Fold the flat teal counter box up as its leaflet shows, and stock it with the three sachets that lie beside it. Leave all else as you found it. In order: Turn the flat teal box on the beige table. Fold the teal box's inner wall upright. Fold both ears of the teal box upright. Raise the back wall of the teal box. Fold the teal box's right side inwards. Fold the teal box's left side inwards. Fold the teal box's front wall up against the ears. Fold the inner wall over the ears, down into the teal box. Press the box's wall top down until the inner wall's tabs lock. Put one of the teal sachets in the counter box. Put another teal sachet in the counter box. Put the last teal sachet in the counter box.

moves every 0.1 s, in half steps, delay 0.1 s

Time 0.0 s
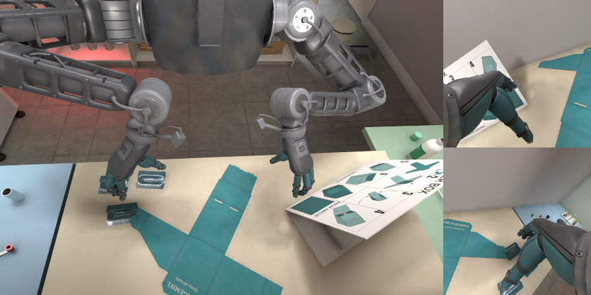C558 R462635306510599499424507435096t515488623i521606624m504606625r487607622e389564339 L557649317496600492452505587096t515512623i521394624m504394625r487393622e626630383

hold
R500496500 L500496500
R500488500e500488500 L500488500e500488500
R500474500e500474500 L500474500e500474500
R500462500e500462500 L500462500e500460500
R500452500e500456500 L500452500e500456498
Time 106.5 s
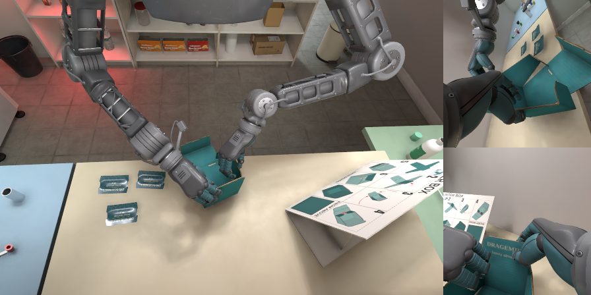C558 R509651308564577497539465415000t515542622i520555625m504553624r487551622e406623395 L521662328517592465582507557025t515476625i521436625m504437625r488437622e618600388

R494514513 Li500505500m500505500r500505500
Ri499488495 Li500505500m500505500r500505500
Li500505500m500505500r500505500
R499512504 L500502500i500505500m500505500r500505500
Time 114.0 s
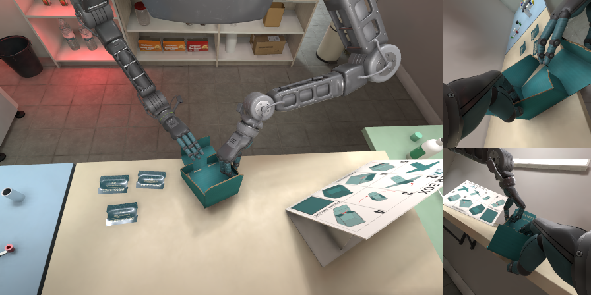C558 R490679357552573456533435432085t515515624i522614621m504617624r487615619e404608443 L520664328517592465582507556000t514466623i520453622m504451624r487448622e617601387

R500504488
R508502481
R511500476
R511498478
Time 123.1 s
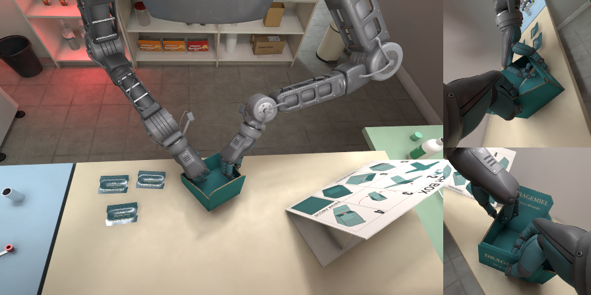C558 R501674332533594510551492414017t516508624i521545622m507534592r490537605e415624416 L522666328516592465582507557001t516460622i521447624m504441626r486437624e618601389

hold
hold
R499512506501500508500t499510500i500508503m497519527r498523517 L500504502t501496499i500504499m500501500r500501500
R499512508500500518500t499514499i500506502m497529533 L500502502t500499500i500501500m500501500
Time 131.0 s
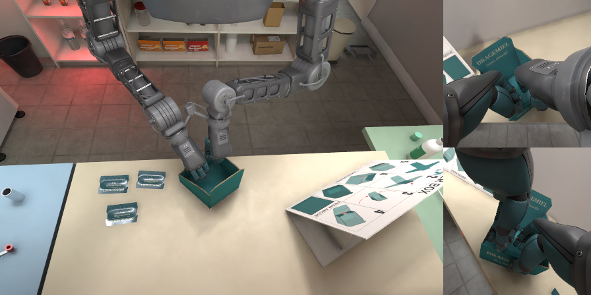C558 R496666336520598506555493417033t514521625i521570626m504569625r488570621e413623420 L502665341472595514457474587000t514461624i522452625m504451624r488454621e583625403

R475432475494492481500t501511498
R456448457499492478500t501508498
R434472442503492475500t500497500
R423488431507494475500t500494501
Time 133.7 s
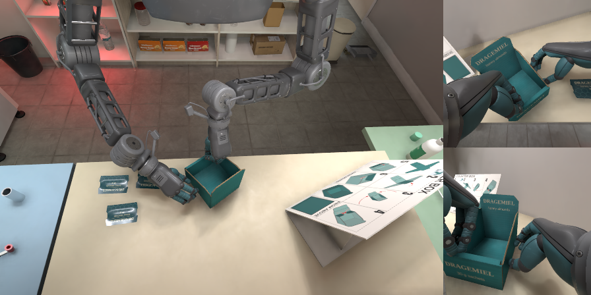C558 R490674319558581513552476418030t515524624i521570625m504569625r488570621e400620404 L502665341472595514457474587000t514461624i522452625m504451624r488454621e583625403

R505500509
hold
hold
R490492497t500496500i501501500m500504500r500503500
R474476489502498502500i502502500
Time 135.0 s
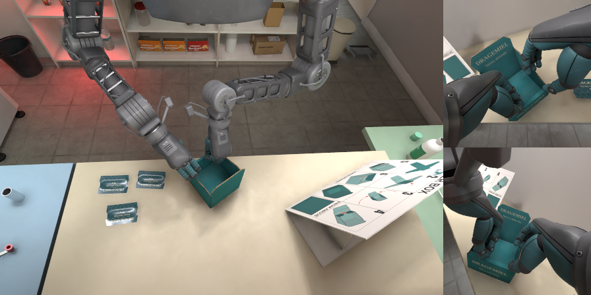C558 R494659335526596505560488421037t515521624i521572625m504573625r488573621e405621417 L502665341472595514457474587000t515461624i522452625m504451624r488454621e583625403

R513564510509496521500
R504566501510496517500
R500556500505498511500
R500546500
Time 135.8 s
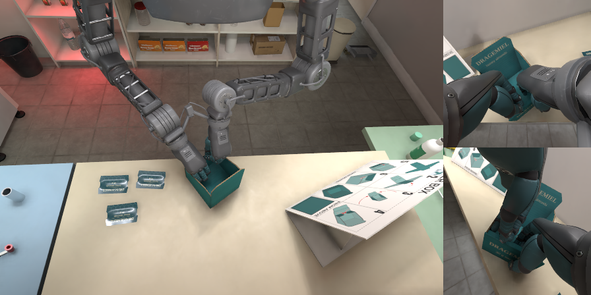C558 R496678336513599511563500422037t515521624i521572625m504573625r488573621e411623414 L502665341472595514457474587000t515461624i522452625m504451624r488454621e583625403

Rr499500500
hold
Rt500505500i500495500m500496500r499495500
R494506499t500504500r500495500 L501520506500498498500
R494508499t500504500i500495500m500496500r500495500 L501516506500496498500
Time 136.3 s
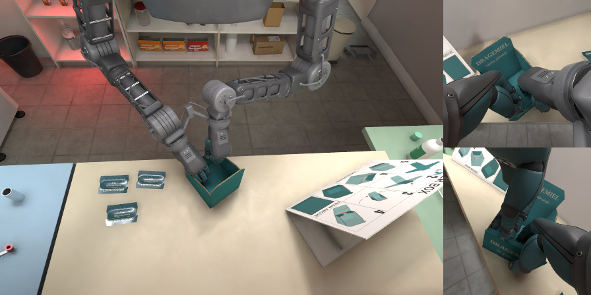C558 R496679336513599510563500422030t515524624i521568625m504570625r487570622e411623414 L502665341472595514457474587000t515461624i522452625m504451624r488454621e583625403

R492506501t500499500i500495500m500496500r500495500
Ri500495500m500496500r500495500
Ri500495500m500496500r500495500
R494504501i500495500m500496500r500495500
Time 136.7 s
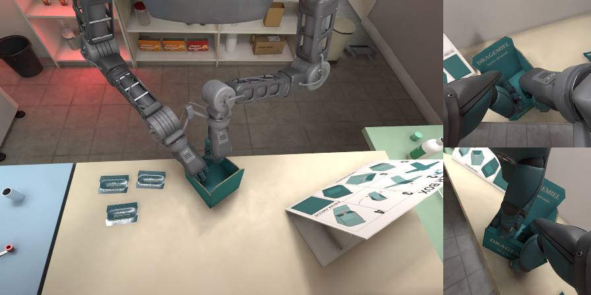C558 R496679336513599510563500422026t515523624i521562626m504565625r487564622e411623414 L502665341472595514456475586000t514461624i522452625m504450624r487453621e583626404

R492502503i500494500m500496500r500495500
R492502503i500494500m500496500r500495500
R492502503i500494500m500495500r500495500
Ri500494499m500495500r500495500
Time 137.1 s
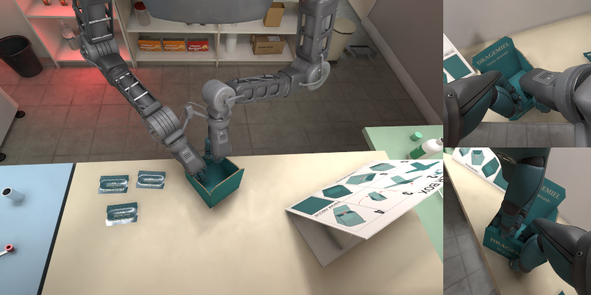C558 R495679337513599511563500422020t515523624i521555626m504560625r488558622e411623414 L501665341472595514456475586000t514461624i522452625m504450624r487453621e583626404

R494502503m500495500r500495500
R492502503i500499499m500495500r500495500 L503516506502498498500
R493502505i500499500m500495500r500496500
Rt500503500m499500500r500499499
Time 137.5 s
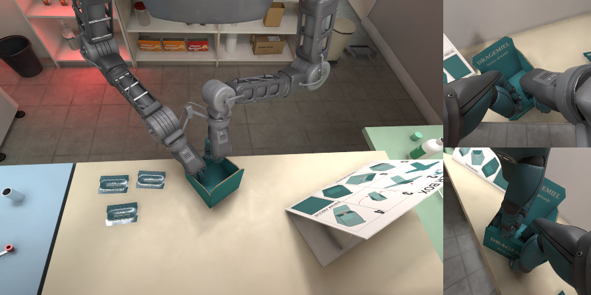C558 R495679337513599511563500422017t515523624i521555626m504554626r488553622e410623415 L501665341472595514455474586000t514461624i522452625m504450624r488453621e583626404

Rt501516497i499491497m500497498r500497498
Rt503529492i499484493m501493496r501495498
Rt504534486i498479489m501490494r501495498
Rt503530487m500493496r501496498
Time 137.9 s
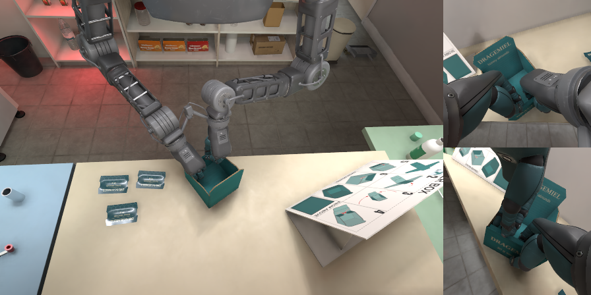C558 R495680337513599511563500422004t515532623i522551625m504551624r488551621e410623415 L501665341472595514455474586000t514461624i522452625m504450624r488453621e583626404

R498500500500502498500t503531486i496479490m500491496r500496498 L502516504
hold
Ri497479490
Rt504531486
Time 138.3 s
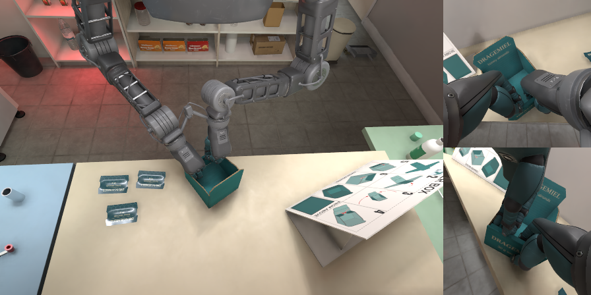C558 R495679337513599511563500422003t515532623i521550625m503550624r488550621e410623415 L501665341472595514455474586000t514461624i522452625m504450624r488453621e582626404

Rt503529488i497481491m502493497r501497499
R498500498500502500500t502521492i498486493m502496498r501498499 L502520504500502498500
Rt502517495i498488495m501497499r500499500 L501526504500504498500
R498500500t501513496i498490496 L502530504502504498500
Rt501511497i498492497m500498499 L502532504
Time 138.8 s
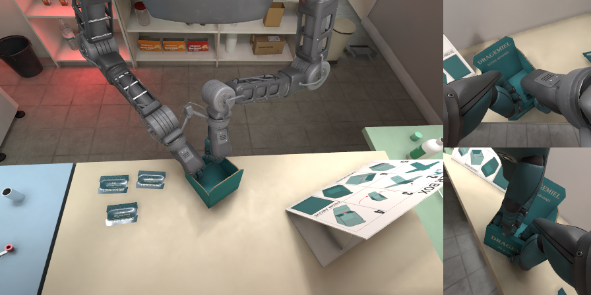C558 R495679337513599511562500422004t515531624i521550625m504551625r488551621e410623416 L501665341472595514457475587000t514461624i522452625m504450624r488454621e583625403

Rt501509497i499493497m500499499 L503534506
Rt501508498
Ri499494498m500499500
Rt501507499
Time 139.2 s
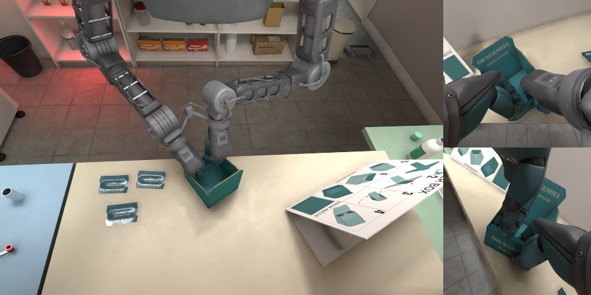C558 R494679337513599510562500422006t515530624i521551626m504551625r487550621e410623416 L501665341471595515458474587000t514462624i522452625m504450624r488454621e583625403

Rm500499500
Rt501506499i500495498
Rt501505499i500496499 L503530508
R496500502502504500500t500502500i500499500m500499500r500499500 L503520508499500496500
R494498503502508500500t500499500i499501500m500501500r500501500 L503506506499502496500
R496498501t500497500i500503500m500503500r500503500 L503494506
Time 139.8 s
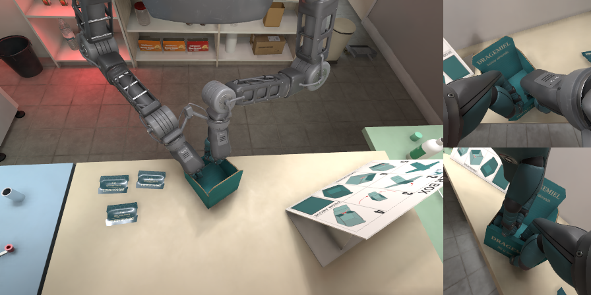C558 R494679337514599511560500420007t515529624i521551626m504552625r487551622e411623417 L501665341472595515458474587000t515461624i522452625m504450624r488453621e583626403

Rt500495500i500505500m500505500r500505500 L502482502e505496491
R499500496t500487499i500522499m500518500r499521501 L502472500
R502502498t500491500i500525498r500521500 L502470498t502492498i499503499r500495500
Rt500498500i500524496m500512500r501513499 Lt502491497i499504498
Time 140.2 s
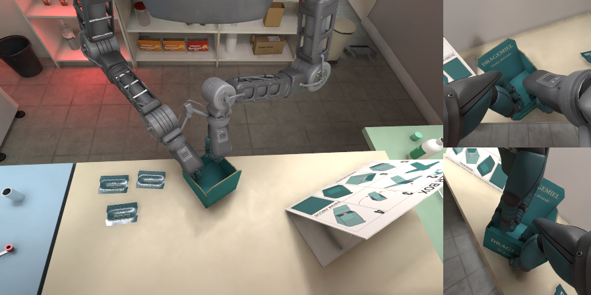C558 R494679337514598511559500419034t515519624i521568626m504567625r487569622e411623417 L502661341473595515458474587000t514459624i522451625m504450624r488453621e583625402

Rt500503500i500509498m500505500r501504499 L498494500t502491497m500502500
Ri500498501 L500500500t502490496i499506497m500502499
Rt500502500i500493502r500500501 L500500500t502489496i499507497
Lt502488496m500503499
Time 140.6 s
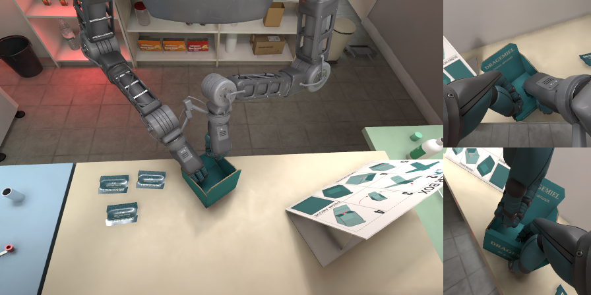C558 R494679337514598511559500419037t515521624i521575625m504572625r488573621e411623417 L502660341473595515458475587000t514458623i522450625m504450625r488449621e583625401

Rr500499500 Lt502496499i499503499m500501500
Rt500504500i500494500m500495500r500494500 L498502500t502499499i499502499m500500501
R498500500 Lt501499499m500500499
R496500502t500499500i500494500m500495500r500495500 L496504501i500502499m500500499
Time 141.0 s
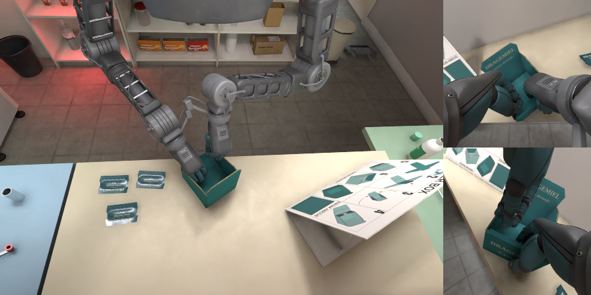C558 R494679337514598511559501419030t515524624i521568626m504569625r488568622e411623417 L501660341473595515458475587000t514459624i521450625m504450625r488449621e583625401

R494500503i500494500m500495500r500494500 L496504501
R494502503i500494500m500495500r500494500 L494506501500498500500
R494502501i500493500m500495500r500494500
R494502501500498500500i500493499m500495500r500494499 L496504501
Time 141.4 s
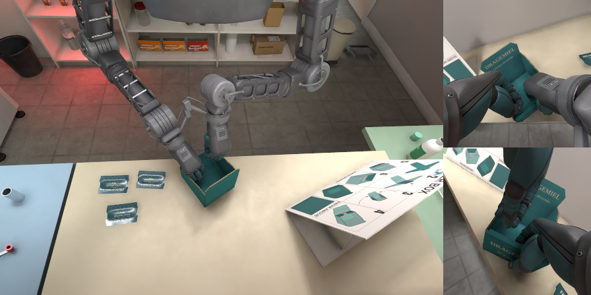C558 R493679337514598511559500419026t515521624i521561626m504563625r488562622e410622417 L500661341473595515457474587000t514459623i521449625m504450624r488449621e582626401

R494500503i500498499m500495500r500494499 L496504501
R494500503m500495500r500494500 L496504501
R494500503m500495500r500498500
Rm500494500r500501500
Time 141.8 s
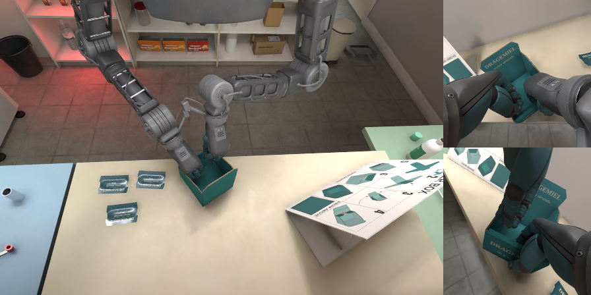C558 R492679338514598511560500420022t515521624i521559625m504557626r488556622e409622417 L500661341473595515457475587000t514459623i521449625m504450624r488449621e581626401

Rm500497499
Rt500507500i500498500m500499499r500499500
Rt500511498i500496499m500499498r500498499
Rt501513497i500495498m500497498
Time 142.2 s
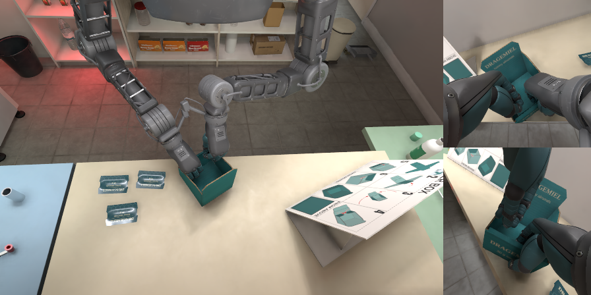C558 R492679338514598511560500420016t515526624i521557625m504556625r488556622e409622417 L500661341473595515457475587000t514459623i521449625m504450624r488449621e581626401

Rt501508498m500496498r500499499 Lt501497499i499503499
Rt500506499i500496499m500494498
hold
Ri500496500
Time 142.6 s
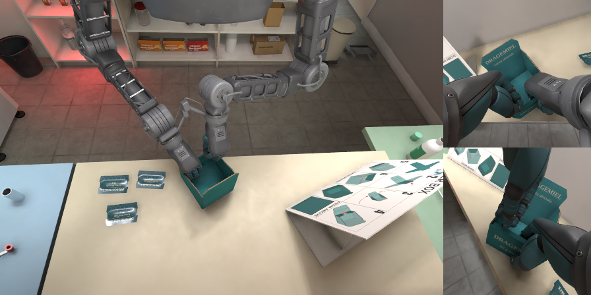C558 R492679338514598511560500420006t516532623i521554624m504552624r488555621e409622417 L500661341473595515457475587000t514459623i521450625m504450624r488449621e581626402

Rt500505499i500496499m501495498 Li500502499
Rt500506499i500495499 L495502495500504500500
Rm500495499 L489504489500510500500
Rt500507499 L488508487500512500500i500502500
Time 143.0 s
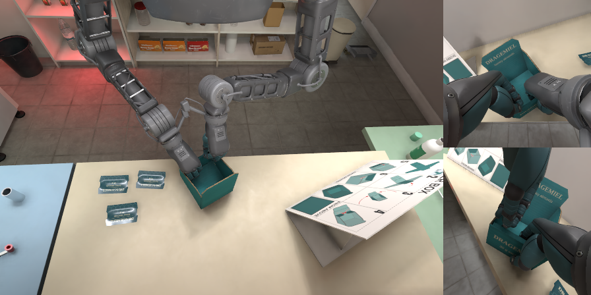C558 R492679338514598511560500420006t516531623i521552624m504551625r488555621e409622417 L499662340474595516460475588000t514459623i521449625m504450624r488449621e581626400

Rt500508498i499495498m500495498 L493512493
Rt500509498i499494498m501494498 L498518498
L500520502
L502520502t502497500i499505499r500504500
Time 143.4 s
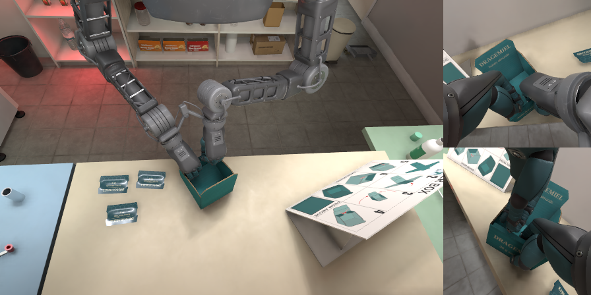C558 R491679338514598511560501420005t515531624i521552625m504551626r488555621e409622417 L498664340474595516463475589000t514459623i521450626m504450624r488449621e581626400

R500498500 L504524501500500500500t502493499i499506498m500501500
L505530505
L505536507
L505538509t502491497i500502499m500501500r500496500
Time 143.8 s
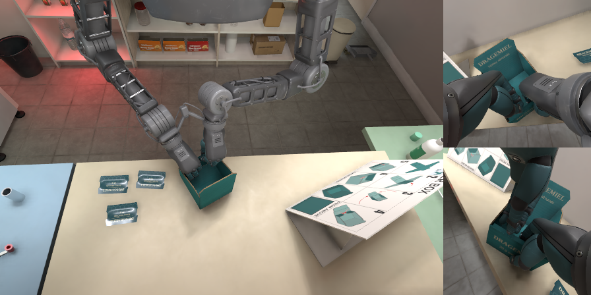C558 R492679338514598511560500420005t515531624i521552625m505550626r488555621e409622417 L498665339473595516463474589000t514462625i521452625m504450624r488453621e581625400

L505538509t502489497
L505540509t502488496i500502499m500501500
Lm500501499
Li500501499m500501499
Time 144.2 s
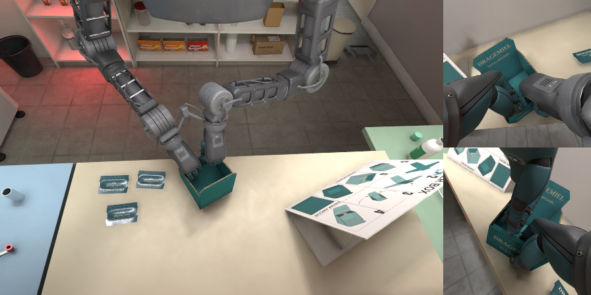C558 R492679338514598511560500420005t515531624i521552625m505550626r488555621e409622417 L498665339472595517464474589000t513463625i521454624m504452624r488449621e581625400

Lt503484494i500502498m500502499
Lt503483494i500503498
Rt500505499i500497499m500498499 Lt503482493i500503498
Rt500499500i500499500m500499500 Lt503481493i500503498m500502499
Rt500498500i500502500m500502500r500502500 Li500503498
Rt500496500i500504500m500504500r500505500 L507538511t503480492i499503497
Rt500491500i500517501m501516499r500509500 Lt503479491i499503497m501502499
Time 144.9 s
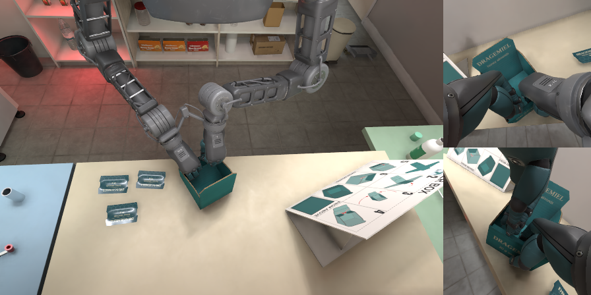C558 R492679337514598511560500420009t515528624i521553625m505552626r488556621e409622417 L498665339472595517464473589000t513462624i522455624m504453623r488449621e581626400

Rt500490500i500516501m500514500r500510501 Lt503479491i499505497
Rt500496500m500513499r500510501 Lt503479491i499506497m500503499
Rt500502500 Lt502479491
Rm499504500r500504500 Lt502478490i499507496m500504498
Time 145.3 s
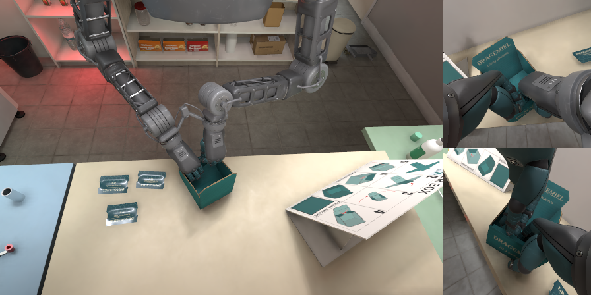C558 R491679338514598511560500420033t515520624i521569626m505568625r488568621e409622417 L498665339472595517464473589000t514460623i523453624m504453624r488449621e581626401

Ri500501500 Lt503477490
Lt503477489i498507496
R500498500 Lt503476489i497506497
R498496500 Lt503475488i495510496m501504497r500504500
